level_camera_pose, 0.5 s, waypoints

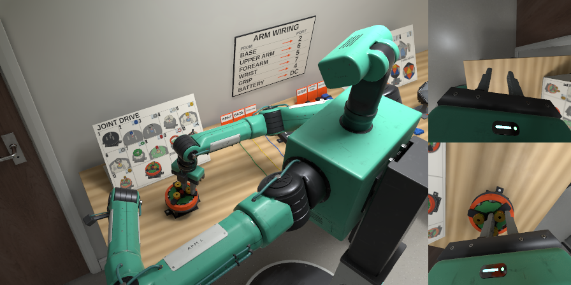R -87 1087 897, 0 100 0, 86 0 -51, 25. L -318 1051 678, -33 94 8, -28 -18 94, 36. Base. Camera 1996, 0 69 72, 100 -1 0
R478772474500600500586500449025 L421763420467594508472482594036 B500500500

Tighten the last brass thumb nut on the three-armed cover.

R478772474500600500599500487040 L420763420
